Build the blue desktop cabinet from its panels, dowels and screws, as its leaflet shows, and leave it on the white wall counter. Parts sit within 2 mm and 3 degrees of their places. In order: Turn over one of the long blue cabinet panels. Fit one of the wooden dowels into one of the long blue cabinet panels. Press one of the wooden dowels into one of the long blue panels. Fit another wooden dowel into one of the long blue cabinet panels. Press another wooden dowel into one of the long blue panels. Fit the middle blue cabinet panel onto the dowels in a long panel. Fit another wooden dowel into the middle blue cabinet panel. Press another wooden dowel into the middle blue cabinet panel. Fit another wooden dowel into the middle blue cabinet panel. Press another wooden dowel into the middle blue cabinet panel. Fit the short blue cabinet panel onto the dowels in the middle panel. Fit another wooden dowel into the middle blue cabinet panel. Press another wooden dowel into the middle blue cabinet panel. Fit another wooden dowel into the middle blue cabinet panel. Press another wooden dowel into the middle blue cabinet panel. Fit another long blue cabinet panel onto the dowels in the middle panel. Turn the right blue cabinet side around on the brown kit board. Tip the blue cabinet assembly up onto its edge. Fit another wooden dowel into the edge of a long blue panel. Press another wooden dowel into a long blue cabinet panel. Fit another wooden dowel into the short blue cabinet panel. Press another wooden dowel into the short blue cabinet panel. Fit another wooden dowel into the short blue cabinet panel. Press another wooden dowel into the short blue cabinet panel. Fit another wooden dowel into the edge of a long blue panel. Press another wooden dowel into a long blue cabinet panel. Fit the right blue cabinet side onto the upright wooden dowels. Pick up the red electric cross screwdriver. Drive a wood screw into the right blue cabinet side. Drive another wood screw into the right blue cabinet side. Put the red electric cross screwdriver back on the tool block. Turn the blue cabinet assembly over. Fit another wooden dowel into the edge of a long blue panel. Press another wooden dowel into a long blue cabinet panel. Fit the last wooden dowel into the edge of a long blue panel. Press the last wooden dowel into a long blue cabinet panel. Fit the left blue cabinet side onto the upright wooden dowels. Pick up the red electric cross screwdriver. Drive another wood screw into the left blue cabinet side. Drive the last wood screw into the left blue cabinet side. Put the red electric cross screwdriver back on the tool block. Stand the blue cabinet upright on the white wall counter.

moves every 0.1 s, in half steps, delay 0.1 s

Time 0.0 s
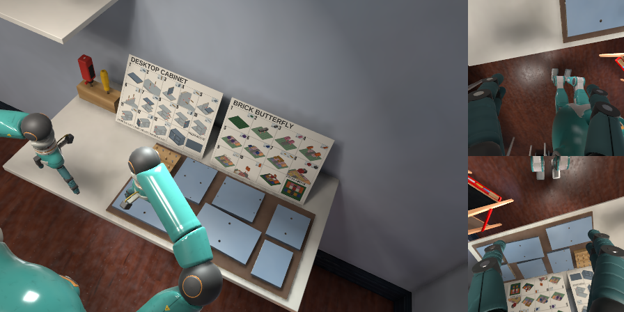C554 R472742375500600500420500560126t500425646i512574647m488574647e510700312 L400758405500600499580499440126t500575645i512426647m488426647e327716411

hold
R498494499e506508508 L500494500
R499478497e513518519 L498480499e503500509
R499460497503500499500e514514523 L499462497503500499500e507494513
R499448497e506502523 L498450499e507482511
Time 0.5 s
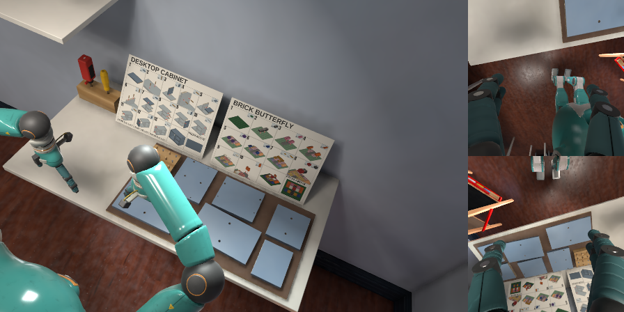C554 R471738374500600500419500559126t500425646i512574647m488574647e511702314 L400754404501600499580499440126t500575645i512426647m488426647e327716412

R499442497e498490518 L498442499e506472506
R499446497501500498500e491482514 L499446497501500498500e506468502
R498456499e490478505 L499454497e503466499
R498460499e489476501 L498458499e503466497
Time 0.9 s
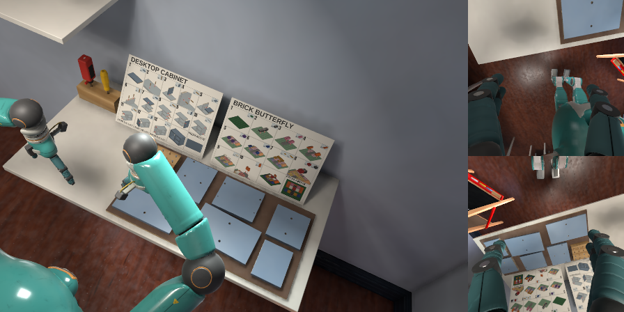C554 R471725374501600502419500559126t500425646i512574647m488574647e511700318 L400742404502600501580499440126t500575645i512426647m488426647e329711413

R500458500e485478502 L500458500e506468495
R502468501e485486502 L502468501499500502500e507478498
R505486504497502501500e485486495 L503482503e509488499
R506500508497500503500e488486492 L505496506497500501500e508500500
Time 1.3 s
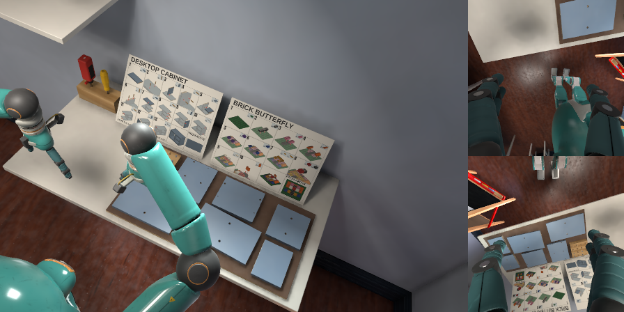C554 R471717374501600501420500560126t500425646i512574647m488574647e507694318 L400733404501600501580499439126t500575645i512426647m488426647e330704413

R505510506e495500496 L503508505497500503500e506510506
R503512503 Le506512506
hold
hold
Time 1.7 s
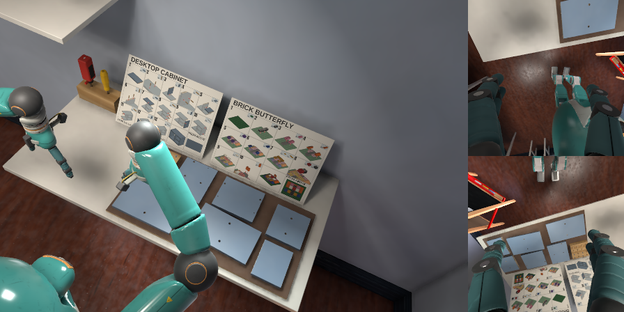C554 R472719375499600500419500559126t500425646i512574647m488574647e507695317 L400735405500600499580499439126t500575645i512426647m488426647e331705413

hold
Lt500503499i500497499m500497499
Lt500511494i500489495m500489495
Lt500520487i500479488m500479488
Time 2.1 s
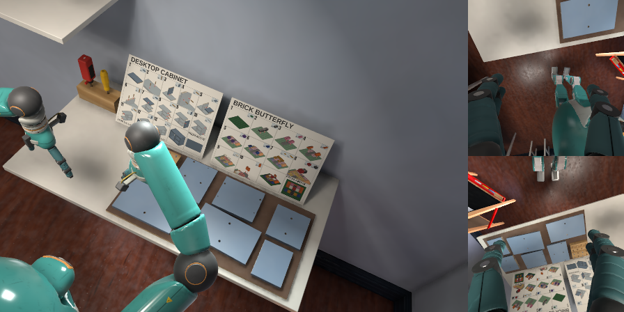C554 R472719375500600500419500559126t500425646i512574647m488574647e507694317 L400734405500600499580499439126t500577645i512424646m488424646e331705413

Lt500524482i500476484m500476484
Lt500517485i500482486m500482486
Lt500509491
hold
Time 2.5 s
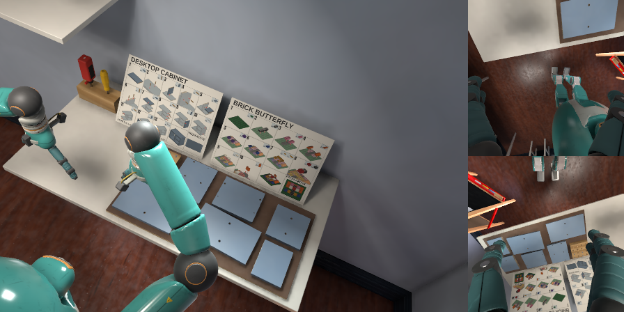C554 R472719375500600500419500559126t500425646i512574647m488574647e507694317 L400734405500600499580499439126t500601627i512400630m488400630e331705413

hold
Li500497498m500497498
Rt500497499i500503499m500503499
Rt500489493i500511494m500511494
Rt500480487i500521488m500521488
Rt500477483i500524484m500524484
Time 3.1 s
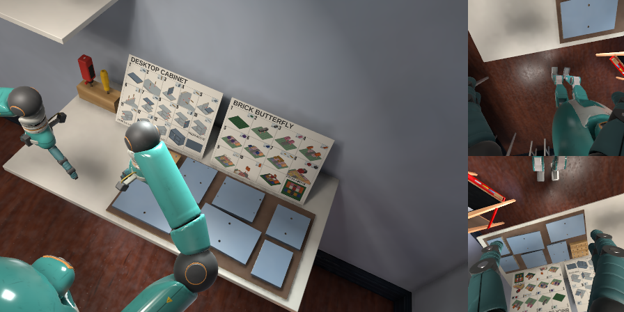C554 R472719375500600500419500559126t500415640i512583642m488583642e507694317 L400734405500600499580499439126t500602626i512397628m488397628e331705413

Rt500483486i500519487m500519487
hold
hold
hold
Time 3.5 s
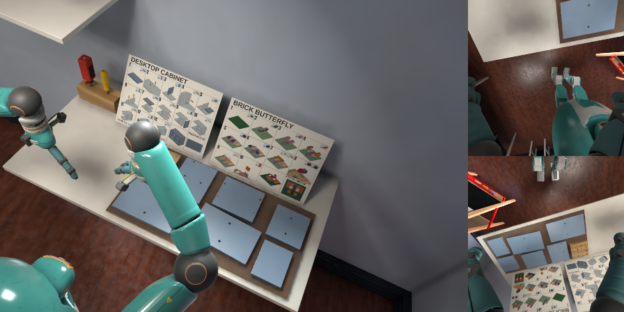C554 R472719375500600500419500559126t500399627i512602630m488602630e507694317 L400734405500600499580499439126t500602626i512397628m488397628e331705413

hold
R499500502
R501502504502502501500
R501506511504504499500
R501510517508506500500
R499514523512508502500
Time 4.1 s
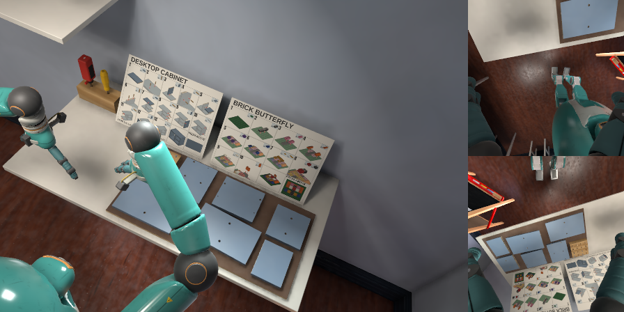C554 R472719376500600502420499560126t500398626i512602629m488602629e507695318 L400734405500600499580500439126t500602626i512397628m488397628e331705413

R502518528514510502500
R504522535518512503500
R503524543522512503500
R502522547526512504500
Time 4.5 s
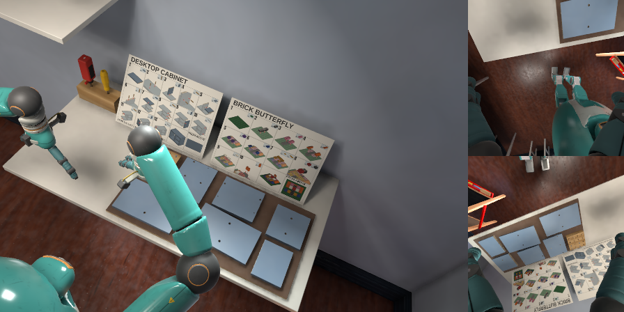C554 R472723382498599512425491566126t500398626i512602629m488602629e508698317 L400734405500600499580500439126t500602626i512397628m488397628e331705413

R503524551528514504500e513518492
R504524556531514508500e516518490
R503522559533514508500
R501520559537512509500
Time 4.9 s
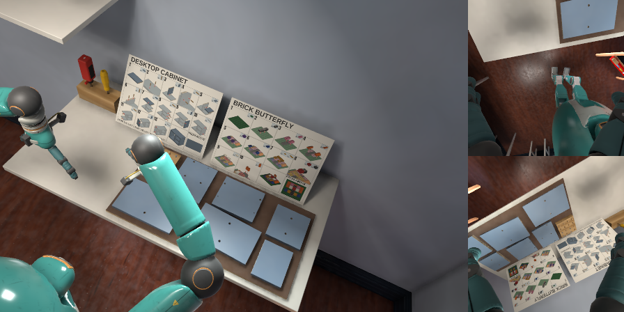C554 R473728394497595533433474569126t500398626i512602629m488602629e511702316 L400734405500600499580500439126t500602626i512397628m488397628e331705413

R498512560541510511500
R496510560542508513500e517530486
R491506556544506514500e517528484
R492494554546504512500e517530484
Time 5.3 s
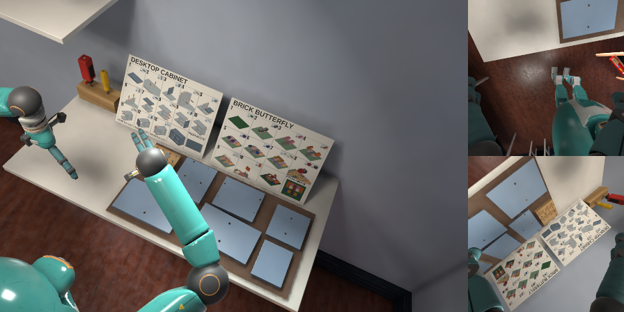C554 R472731408493581558442449563126t500398626i512602629m488602629e515709314 L400734405500600499580500439126t500602626i512397628m488397628e331705413

R496484553550502509500e517530484
R492468546554496508500e517524480
R479464533554490508500e517524480
R475458521554486502500e514520481
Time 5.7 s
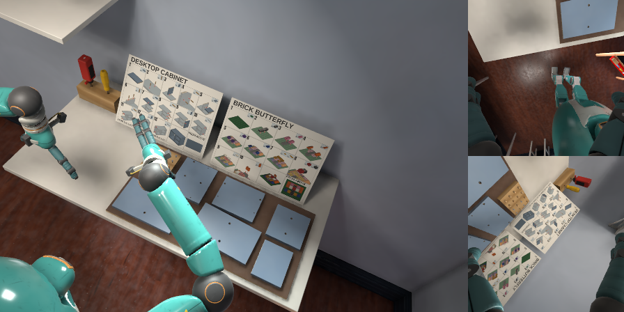C554 R470727420488554583447425540126t500398626i512602629m488602629e518715311 L400734405500600499580500439126t500602626i512397628m488397628e331705413

R476452511552482495500e512510481
R470444501550478488500e510500482
R459456489545474485500e510498482
R447468475541468481500e509498484
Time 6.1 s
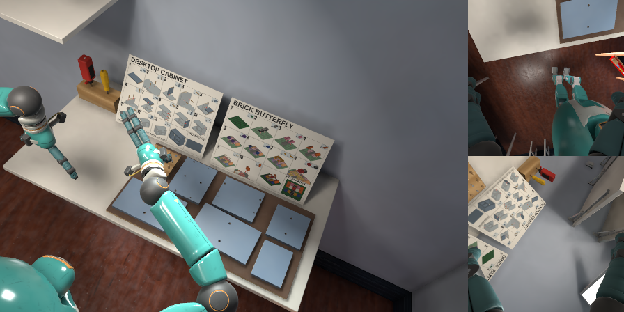C554 R464716423477519595443418503126t500398626i512602629m488602629e521717307 L400734405500600499580500439126t500602626i512397628m488397628e331705413

R438480462536462480500e510498482
R432500450529456475500e510498482
R429518438523454472500e508496481
R430538430516452469500
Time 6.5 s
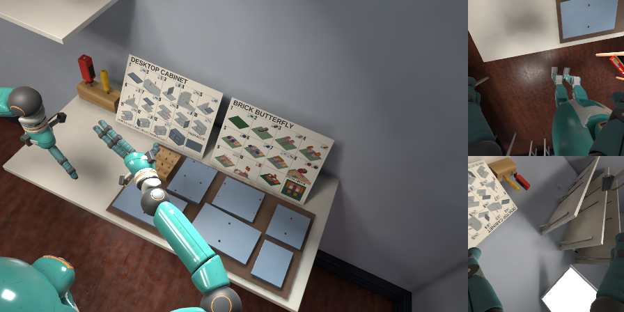C554 R449712413448499586436434461126t500398626i512602629m488602629e523716302 L400734405500600499580500439126t500602626i512397628m488397628e331705413

R436558424508452467500
R446578418503452463500e508498481
R460590414495454461500e508498481
R475604413490458457500e506496481
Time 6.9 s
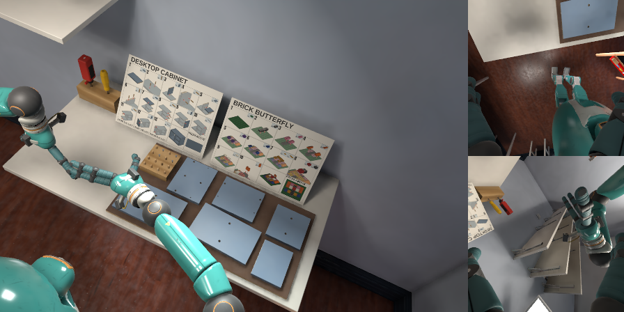C554 R436724398425509566439451437126t500398626i512602629m488602629e524715299 L400734405500600499580500439126t500602626i512397628m488397628e331705413

R490612411487460454500e505496483
R508612414486464452500e505496483
R523616419482470450500e507496485
R538610424480474450500e504494487
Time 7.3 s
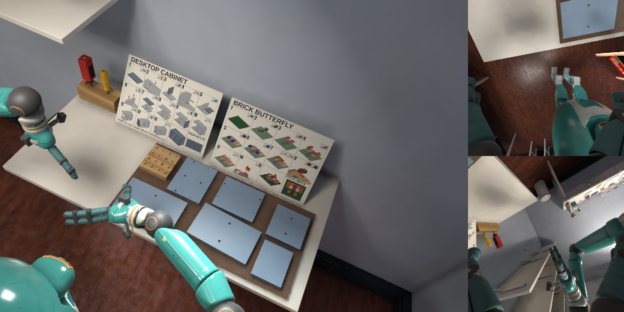C554 R433748378417540540446464424126t500398626i512602629m488602629e526715295 L400734405500600499580500439126t500602626i512397628m488397628e331705413

R550604427480478450500e504494487
R561594433482482450500e502494486
R567588439482486450500e504496489
R573574447483490453500e504496489 L500500500
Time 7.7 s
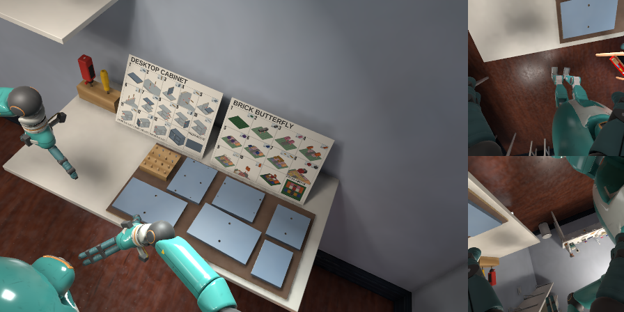C554 R444772361434572519447473419126t500398626i512602629m488602629e527715291 L400734405500600499580500439126t500602626i512397628m488397628e331705413

R576566452485494455500e503496490
R576552459488496457500e501494490
R573544466490496459500e500496492
R568534471490498464500e500498494
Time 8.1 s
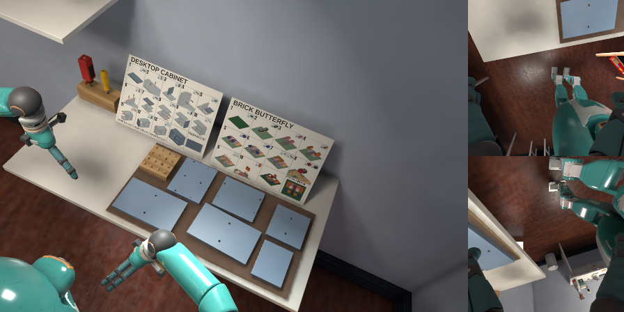C554 R462787350461592507444483419126t500398626i512602629m488602629e528714288 L400734405500600499580500439126t500602626i512397628m488397628e331705413

R563528473492500466500e502498494
R557522478495502469500e502498494
R549514484496502474500e502498494
R540508485496500480500
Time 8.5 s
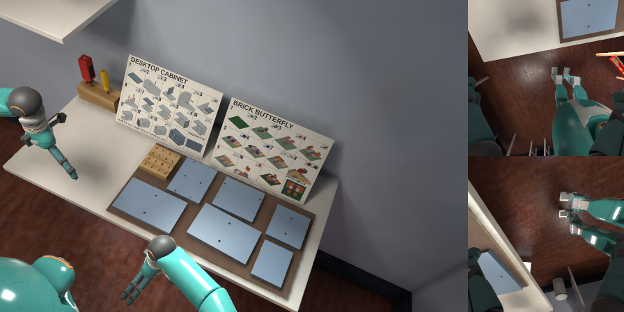C554 R476794344485599502441493419126t500398626i512602629m488602629e528714286 L400735405500600499580500439126t500602626i512397628m488397628e331705413

R533508489497500484500
R523506493500502487500
R516502497500502492500
R507500498499500496500
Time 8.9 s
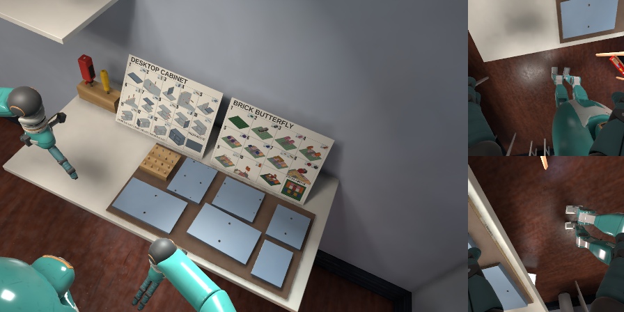C554 R484796342498600500440499420126t500398626i512602629m488602629e528713285 L400734405500600499580500439126t500602626i512397628m488397628e331705413

hold
hold
R500500500 L496506499500484500500
L493512496500468500500e480486490
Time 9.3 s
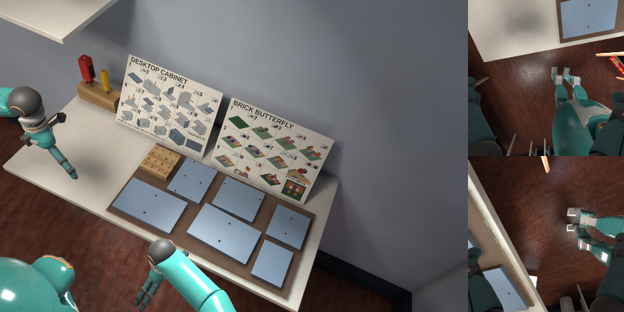C554 R485796342500600500440500420126t500398626i512602629m488602629e528713285 L400734405500600499580500439126t500602626i512397628m488397628e331705413

L491516495500452500500e474486488
L488518492501442498500e478494489
L487522494501436498500e476496488
L487524494500434500500
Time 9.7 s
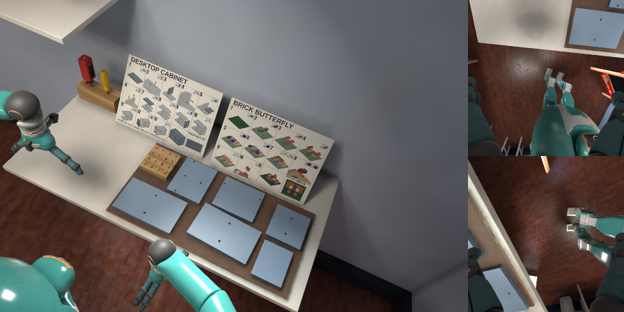C554 R485796342500600500440500420126t500398626i512602629m488602629e528713285 L398738403500600499595499469126t500602626i512397628m488397628e327703411

L487522494500436500500
L486522491500436500500
L486522491500436500500
L487522494500434500500
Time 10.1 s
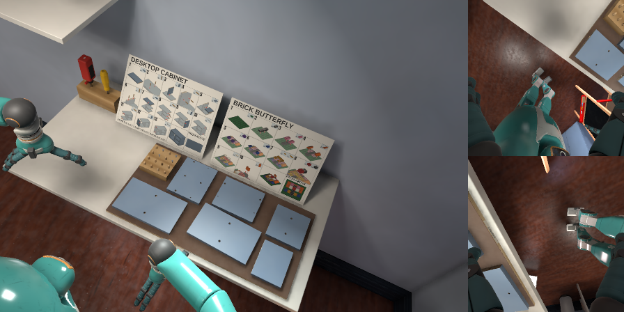C554 R485796342500600500440500420126t500398626i512602629m488602629e528713285 L395743402501600500598500518126t500602626i512397628m488397628e322703409

L487524494500434500500
L488522492500438500500
L489518495500446500500
L491514495500458500500
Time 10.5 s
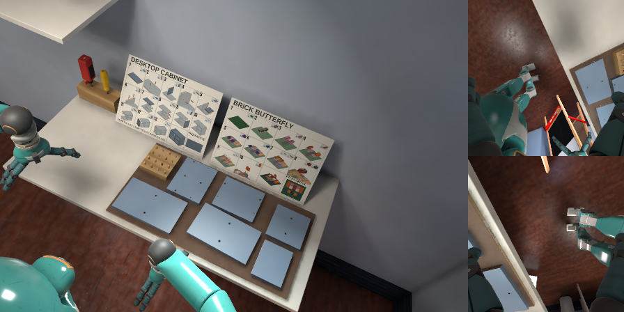C554 R485796342500600500440500420126t500398626i512602629m488602629e528713285 L392748400500600500579500562126t500602626i512397628m488397628e319703407

L495510496500470500500
L496508499500480500500
L498504499500490500500
L498502499500496500500
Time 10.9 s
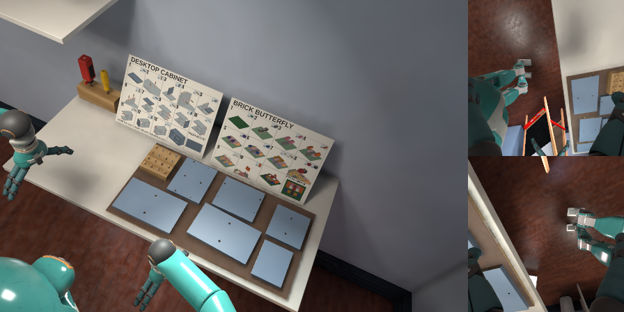C554 R485796342500600500440500420126t500398626i512602629m488602629e528713285 L391750400500600500561500579126t500602626i512397628m488397628e317703406

L500500500
hold
hold
B507498504
B519494511
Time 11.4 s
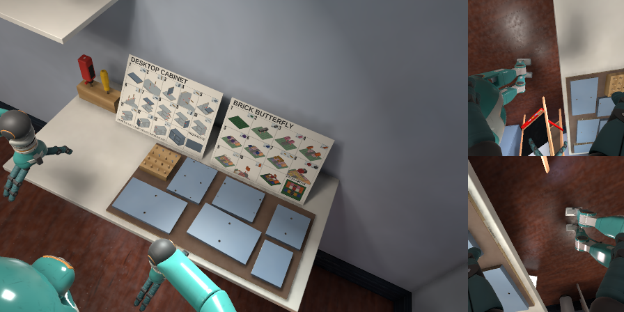C554 R485796342500600500440500420126t500398626i512602629m488602629e528713285 L391750400500600500559500580126t500602626i512397628m488397628e317703406

B532489519
B543485525
B551483530
B556482534
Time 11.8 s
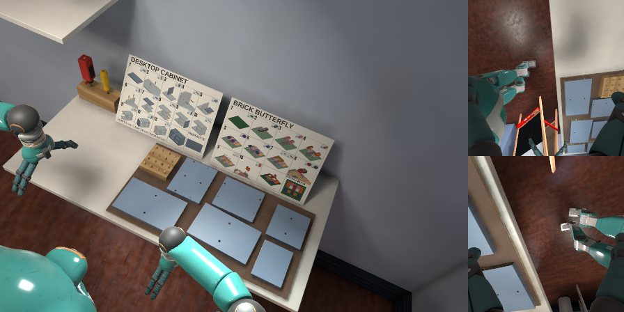C554 R495796356500600500445500416126t500398626i512602629m488602629e544713306 L397750408500600500554500584126t500602626i512397628m488397628e324703411

B558482535
B557482534
B553483531
B546485527
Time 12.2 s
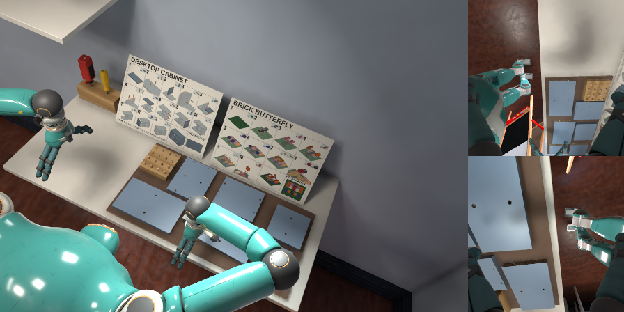C554 R508796379500600500453500412126t500398626i512602629m488602629e559713330 L406750422500600500546500589126t500602626i512397628m488397628e331703416

B536488522
B523492515
B510497506
hold
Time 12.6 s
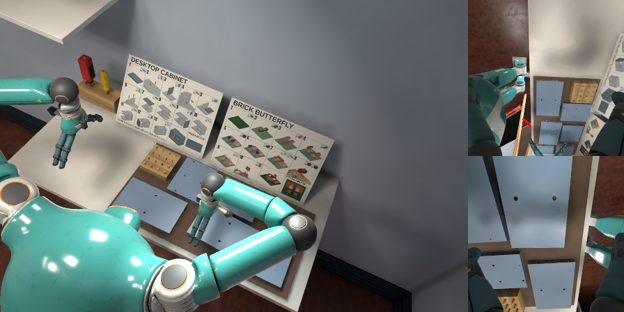C554 R516796397500600500459500409126t500398626i512602629m488602629e571713351 L412751433500600499540501592126t500602626i512397628m488397628e337703421

hold
hold
hold
hold
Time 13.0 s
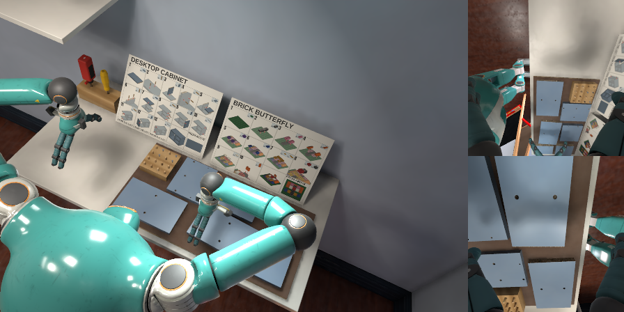C554 R516795396500600500460500409126t500398626i512602629m488602629e571713351 L411750432500600500540500592126t500602626i512397628m488397628e337703422

hold
hold
R474502509t500507506i500492504m500492504 Lt500493506i500508505m500508505
R447504521t500512510i500487508m500487508 Lt500488511i500514509m500514509
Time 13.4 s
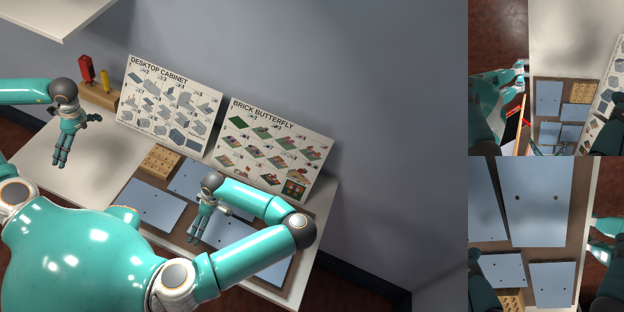C554 R515796397500600500459500409126t500398626i512602629m488602629e570714353 L411750432500600500540500592126t500602626i512398628m488398628e337703422

R418504533t500512510 Lt500488510i500513508m500513508
R400504540t500503502i500499500m500499500 Lt500487510i500512508m500512508
R391506542t500515508i500488506m500488506e425512594 Lt500486509i500511507m500511507
R389506541t500502501i500496502m500496502e418508588 Lt500487508i500512508m500512508
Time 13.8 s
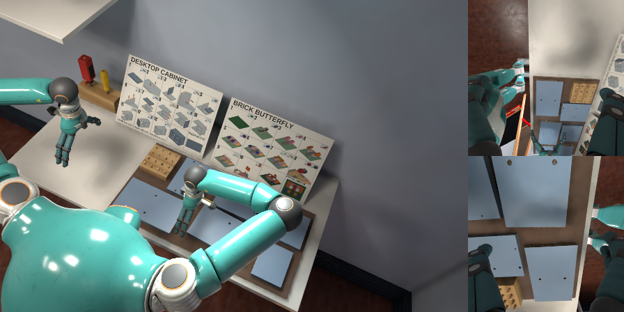C554 R500797403500600500460500409126t500409635i512591636m488591636e562716367 L411750432500600500540500592126t500589637i512411637m488411637e338703422

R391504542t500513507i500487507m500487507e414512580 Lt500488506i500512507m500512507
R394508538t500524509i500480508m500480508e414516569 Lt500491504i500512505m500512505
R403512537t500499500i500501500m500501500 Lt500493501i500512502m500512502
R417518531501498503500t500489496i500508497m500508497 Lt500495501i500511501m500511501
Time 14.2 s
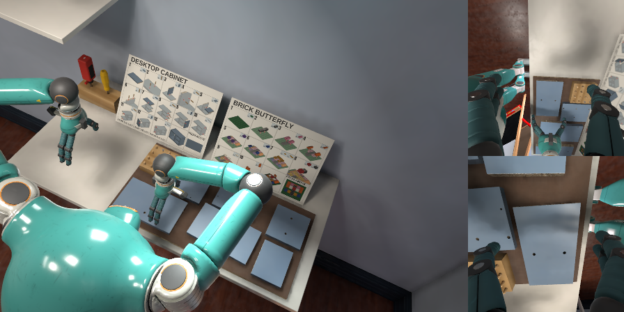C554 R476798412501600500459500409126t500424643i512578642m488578642e543719385 L411751432500600500540500592126t500574645i512425646m488425646e338703422

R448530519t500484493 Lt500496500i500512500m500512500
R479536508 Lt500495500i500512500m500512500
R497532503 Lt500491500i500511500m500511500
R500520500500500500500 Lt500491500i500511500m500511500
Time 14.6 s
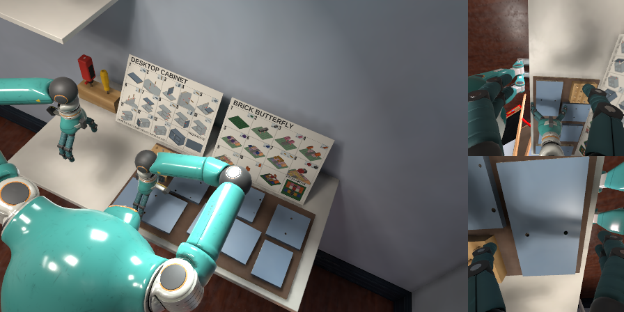C554 R464805416500600500460500408126t500413638i512586640m488586640e531725391 L411750432500600500540500592107t500567646i512443647m488443647e337703422

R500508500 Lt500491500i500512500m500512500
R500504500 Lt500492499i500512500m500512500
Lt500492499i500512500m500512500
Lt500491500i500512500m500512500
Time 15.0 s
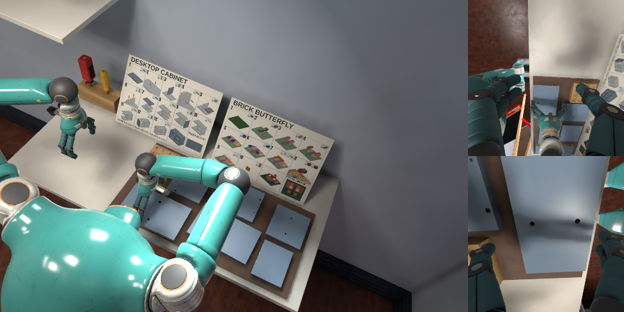C554 R464807416500600500460500408126t500413638i512586640m488586640e531726392 L411750432500600500540500592085t500556646i512454647m488454647e337703422

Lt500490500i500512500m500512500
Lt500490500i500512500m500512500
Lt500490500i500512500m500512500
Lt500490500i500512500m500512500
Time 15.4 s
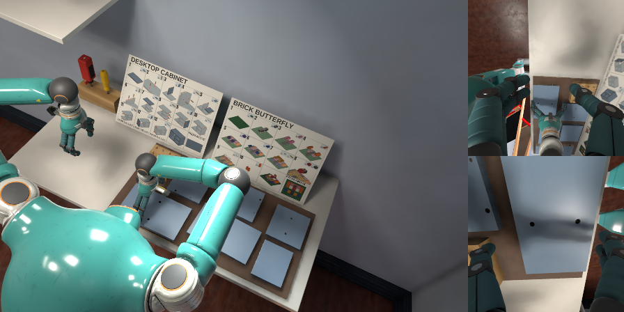C554 R464807416500600500460500408126t500413638i512586640m488586640e531726392 L411750432500600500540500592060t500545646i512468647m488468647e337703422

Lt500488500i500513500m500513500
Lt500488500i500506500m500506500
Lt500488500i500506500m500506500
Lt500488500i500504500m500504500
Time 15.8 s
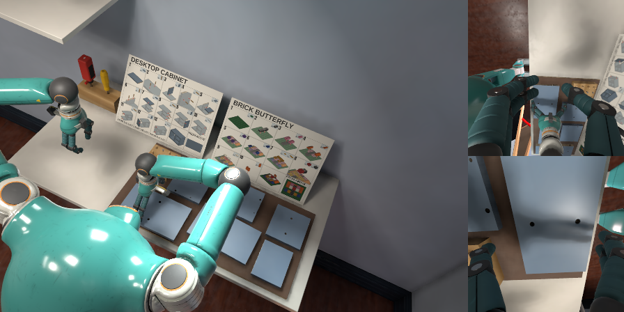C554 R464807416500600500460500408126t500413638i512586640m488586640e531726392 L411750432500600500540500592033t500532646i512482647m488482647e337703422

R504502495 Lt500487500
R511504485 Lt500496499i500505499m500505499
R517510474 Lt500487494i500512495m500512495
R521518467 Lt500497499i500502499m500502499
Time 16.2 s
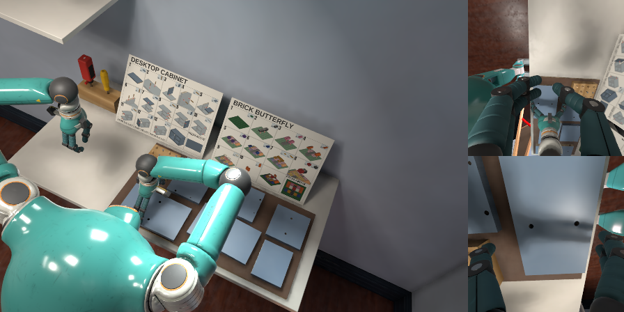C554 R465807415500600500460500408126t500413638i512586640m488586640e532726391 L411750432500600500540500592016t500519646i512486647m488486647e337703422

R519526472 Lt500499501i500496501m500496501
R510530486
R501528496500498500500
R498522499
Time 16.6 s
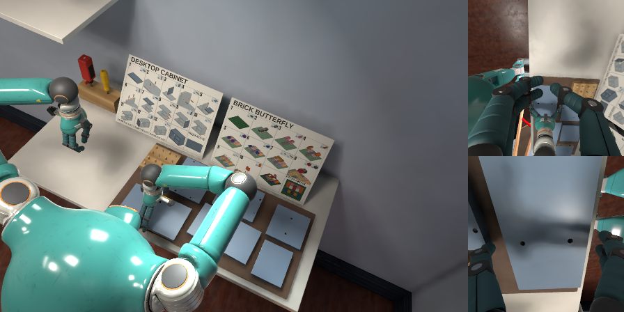C554 R469812410500600500460500408126t500413638i512586640m488586640e536729389 L411750432500600500540500592012t500516645i512487646m488487646e337703422

R499514502
hold
hold
Rt500503502i500495503m500495503
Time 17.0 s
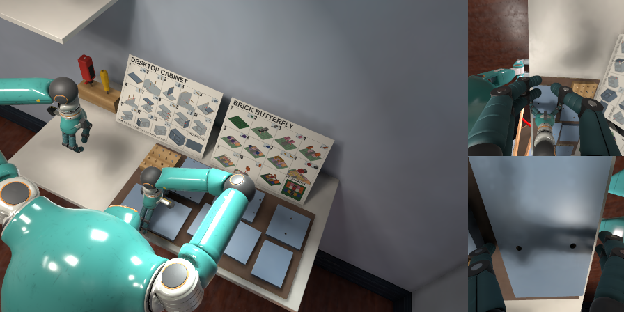C554 R468816410500600500461500408126t500413638i512586640m488586640e535731389 L411750432500600500540500592014t500516645i512485647m488485647e337703422

Rt500511507i500487507m500487507
Rt500511507
Rt500511505i500489504m500489504
Rt500503501i500501500m500501500
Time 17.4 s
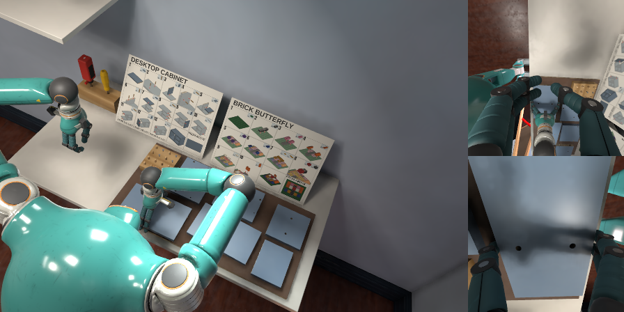C554 R468815410500600500461500408126t500420643i512577645m488577645e535731389 L411750432500600500540500592014t500516645i512485647m488485647e337703422

Rt500508503i500494502m500494502
Rt500520506i500484505m500484505
Rt500528508i500475507m500475507
hold
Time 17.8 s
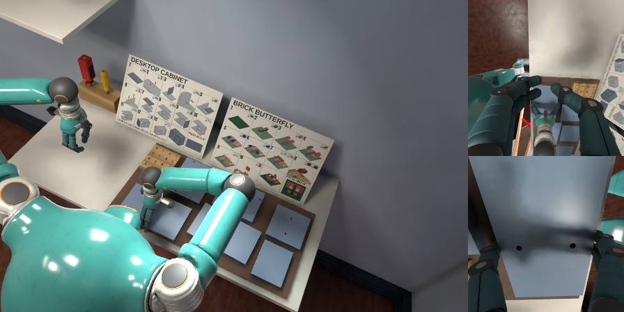C554 R468815410500600500461500408126t500422643i512576645m488576645e536731389 L411750432500600500540500592014t500516645i512485647m488485647e337703422

Rt500534509i500470508m500470508
Ri500471507m500471507
Ri500472507m500472507
hold
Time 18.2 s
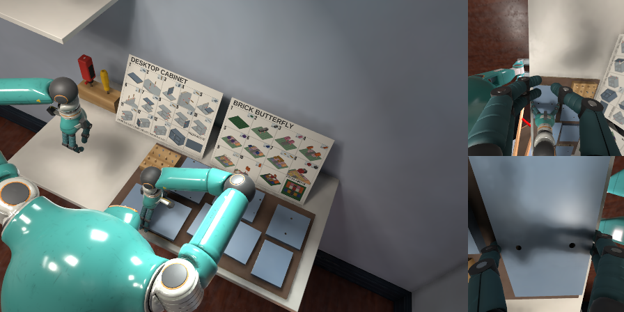C554 R468815410500600500461500408126t500422644i512575645m488575645e536731389 L411750432500600500540500592014t500516645i512485647m488485647e337703422

R502500501
R500482500
R500460500500498500500
R499432502500484500500e503450497
